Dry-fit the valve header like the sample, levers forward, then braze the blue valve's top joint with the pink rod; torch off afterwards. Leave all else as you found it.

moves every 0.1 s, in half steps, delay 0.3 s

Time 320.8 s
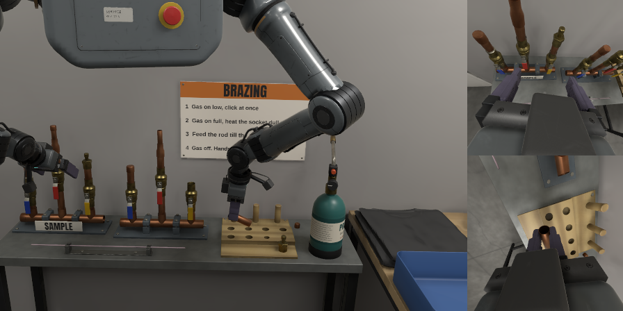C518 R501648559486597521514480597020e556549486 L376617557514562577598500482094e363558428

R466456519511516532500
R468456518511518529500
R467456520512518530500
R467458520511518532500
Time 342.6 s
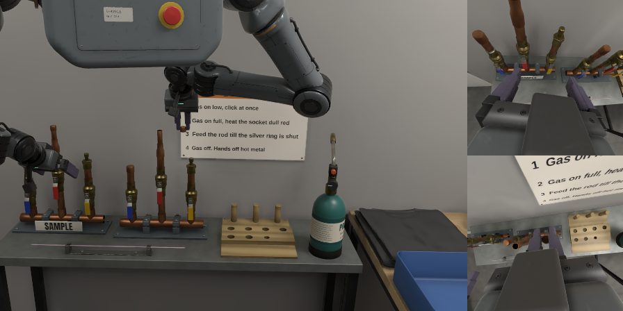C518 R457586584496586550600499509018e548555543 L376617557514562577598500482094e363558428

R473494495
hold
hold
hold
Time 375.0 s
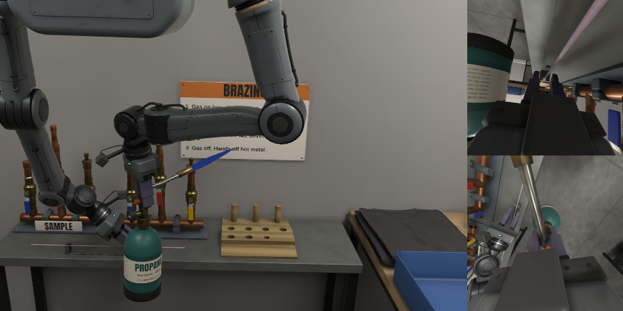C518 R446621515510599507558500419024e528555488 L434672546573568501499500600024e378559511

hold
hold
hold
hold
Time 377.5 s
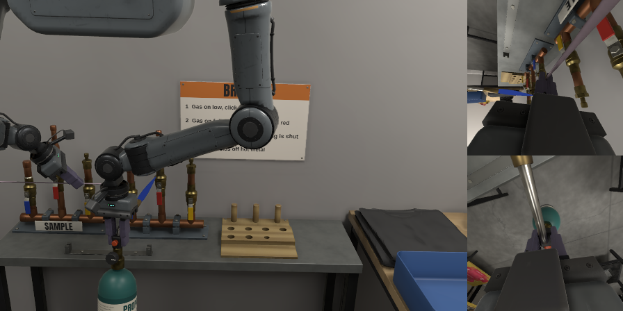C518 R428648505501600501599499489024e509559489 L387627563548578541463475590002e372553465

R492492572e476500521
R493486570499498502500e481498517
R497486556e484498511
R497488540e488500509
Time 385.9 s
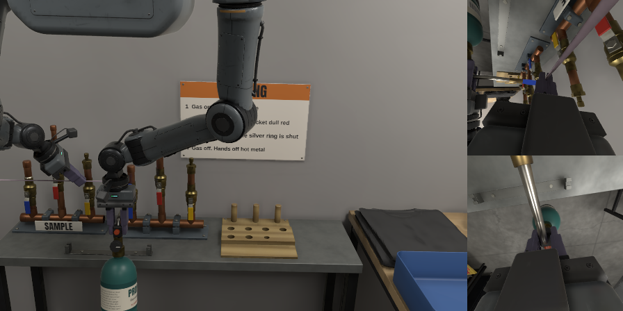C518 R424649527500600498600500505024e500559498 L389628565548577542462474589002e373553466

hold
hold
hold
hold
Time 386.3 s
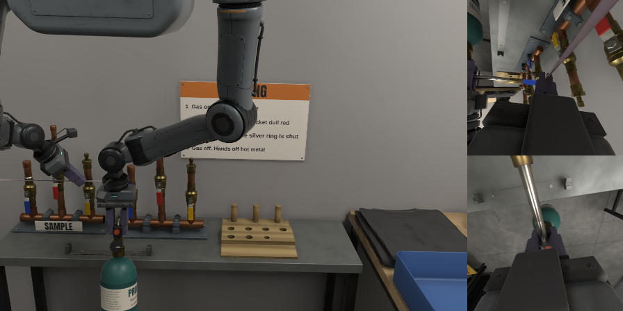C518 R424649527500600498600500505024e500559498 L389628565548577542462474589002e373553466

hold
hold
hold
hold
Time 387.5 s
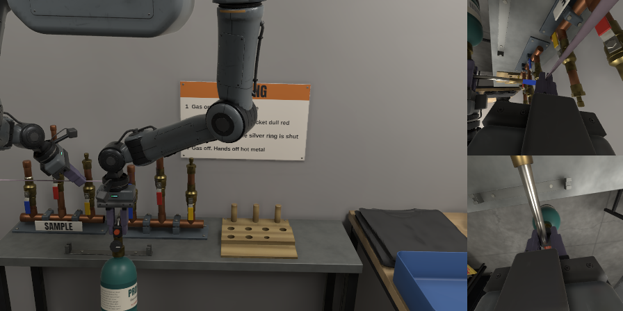C518 R424649527500600498600500505024e500559498 L389628565548577542462474589002e373553466

hold
hold
hold
hold
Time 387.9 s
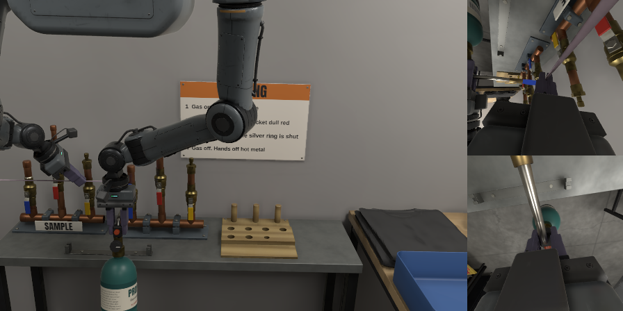C518 R424649527500600498600500505024e500559498 L389628565548577542462474589002e373553466

hold
hold
hold
hold
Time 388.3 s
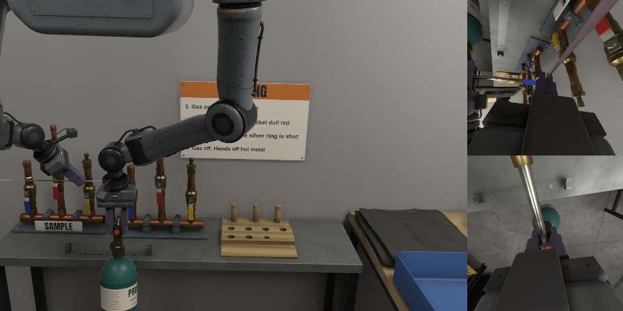C518 R424649527500600498600500505024e500559498 L389628565548577542462474589002e373553466

hold
hold
hold
hold
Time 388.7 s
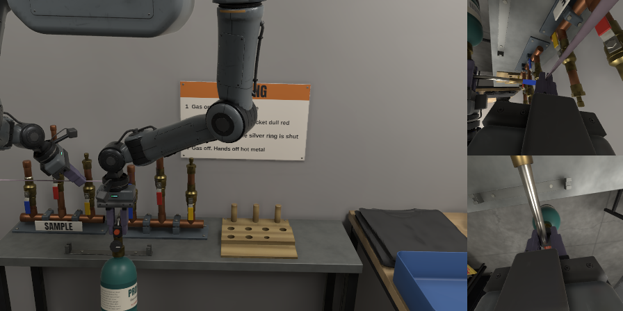C518 R424649527500600498600500505024e500559498 L389628565548577542462474589002e373553466

hold
hold
hold
hold
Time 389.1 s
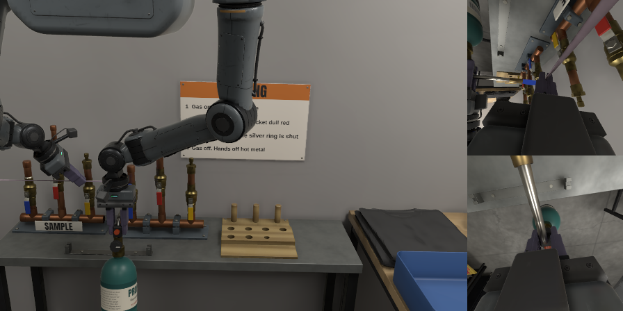C518 R424649527500600498600500505024e500559498 L389628565548577542462474589002e373553466

hold
hold
hold
hold
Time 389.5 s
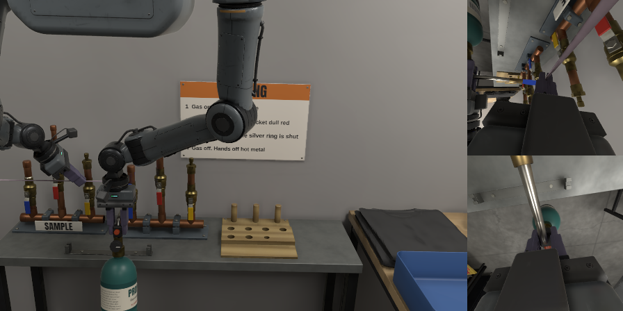C518 R424649527500600498600500505024e500559498 L389628565548577542462474589002e373553466

hold
hold
hold
hold
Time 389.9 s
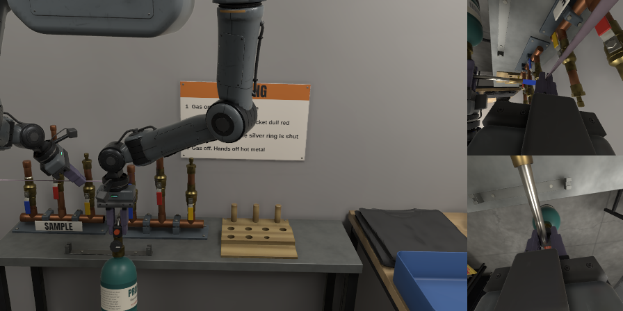C518 R424649527500600498600500505024e500559498 L389628565548577542462474589002e373553466

hold
hold
hold
hold
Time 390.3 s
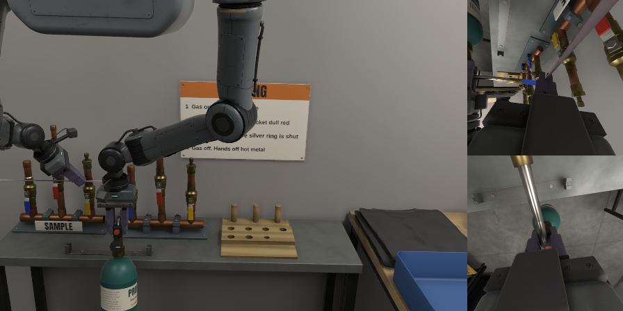C518 R424649527500600498600500505024e500559498 L389628565548577542462474589002e373553466

hold
hold
hold
hold
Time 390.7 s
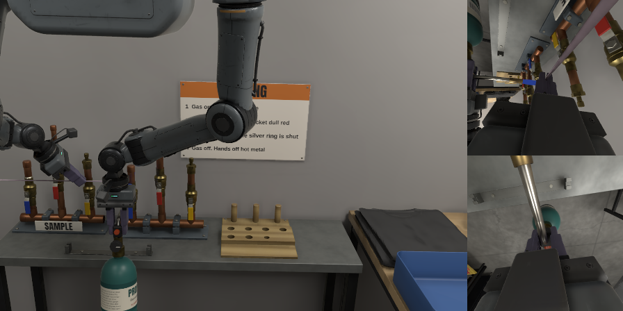C518 R424649527500600498600500505024e500559498 L389628565548577542462474589002e373553466

hold
hold
hold
hold
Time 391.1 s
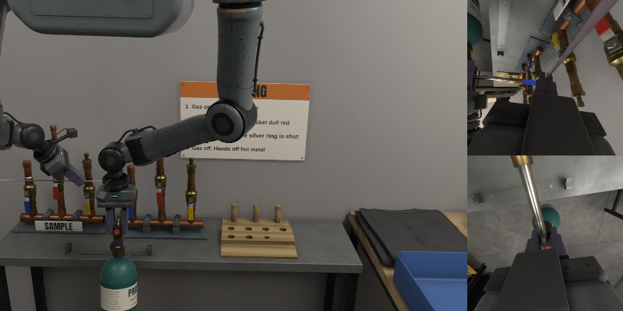C518 R424649527500600498600500505024e500559498 L389628565548577542462474589002e373553466

hold
hold
hold
hold
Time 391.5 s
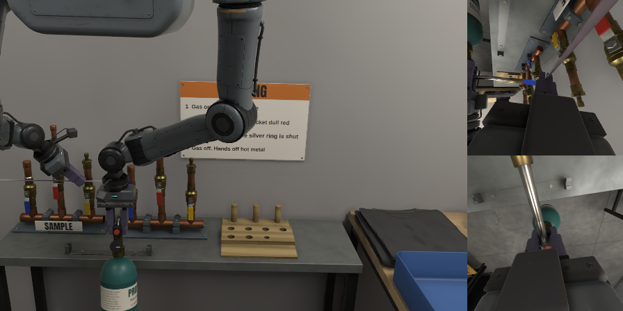C518 R424649527500600498600500505024e500559498 L389628565548577542462474589002e373553466

hold
hold
hold
hold
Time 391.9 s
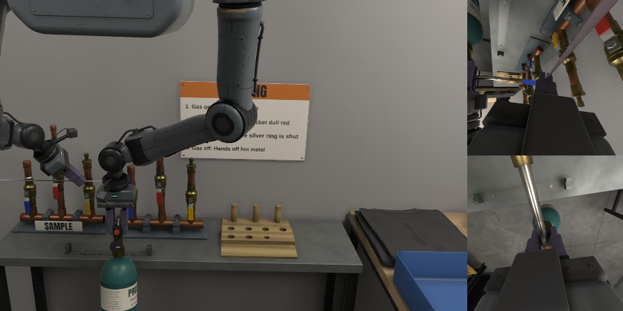C518 R424649527500600498600500505024e500559498 L389628565548577542462474589002e373553466

hold
hold
hold
hold
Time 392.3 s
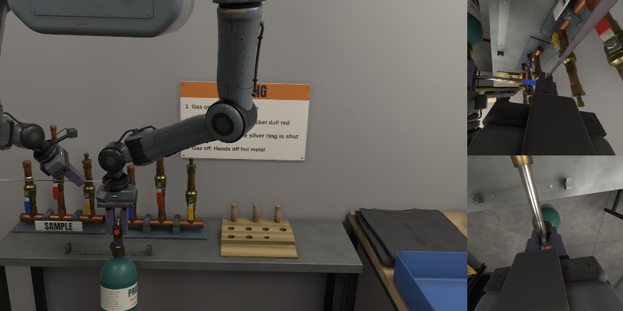C518 R424649527500600498600500505024e500559498 L389628565548577542462474589002e373553466

hold
hold
hold
hold
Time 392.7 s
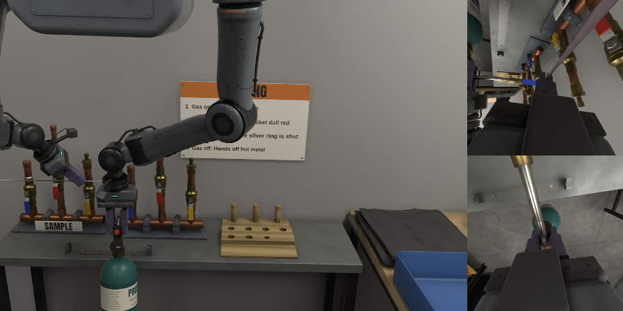C518 R424649527500600498600500505024e500559498 L389628565548577542462474589002e373553466

hold
hold
hold
hold
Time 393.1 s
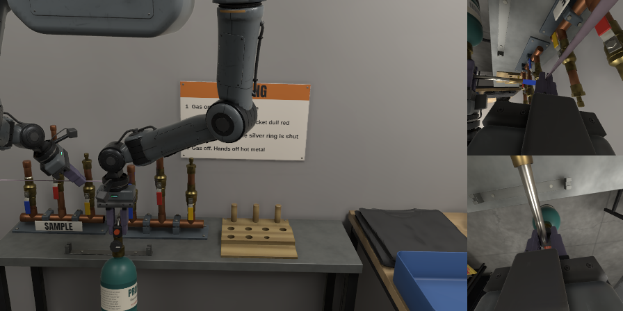C518 R424649527500600498600500505024e500559498 L389628565547577542462474589002e373553466

hold
hold
hold
hold
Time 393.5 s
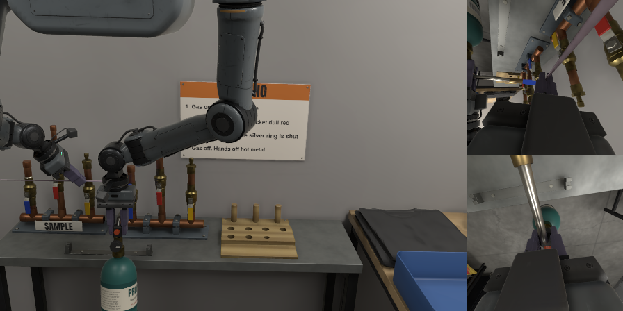C518 R424649527500600498600500505024e500559498 L389628565547577542462474589002e373553466

hold
hold
hold
hold
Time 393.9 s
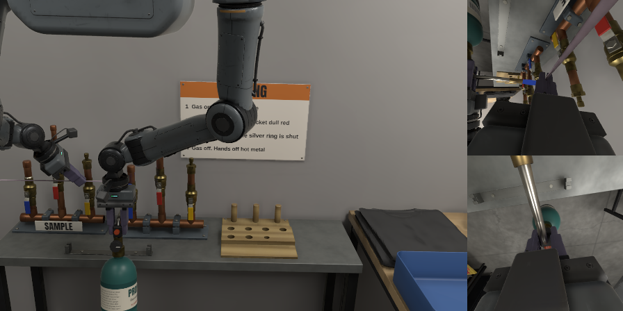C518 R424649527500600498600500505024e500559498 L389628565547577542462474589002e373553466

hold
hold
hold
hold
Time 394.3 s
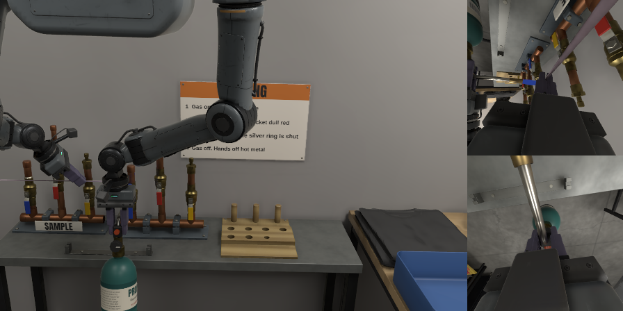C518 R424649527500600498600500505024e500559498 L389628565547577542462474589002e373553466

hold
hold
hold
hold
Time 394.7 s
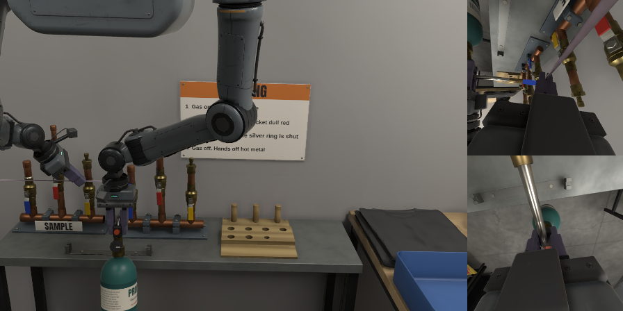C518 R424649527500600498600500505024e500559498 L389628565547577542462474589002e373553466

hold
hold
hold
hold
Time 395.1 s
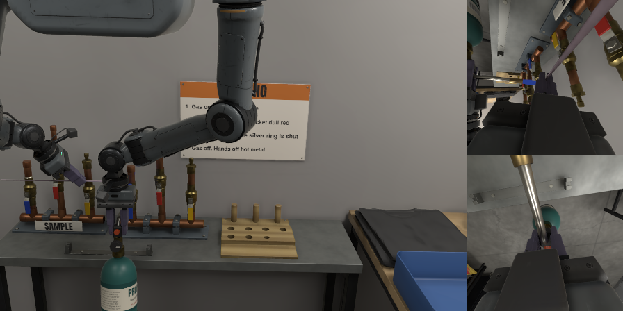C518 R424649527500600498600500505024e500559498 L389628565547577542462474589002e373553466

hold
hold
hold
hold
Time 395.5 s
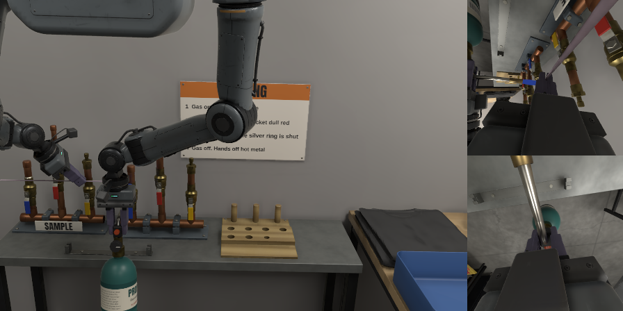C518 R424649527500600498600500505024e500559498 L389628565547577542462474589002e373553466

hold
hold
hold
hold
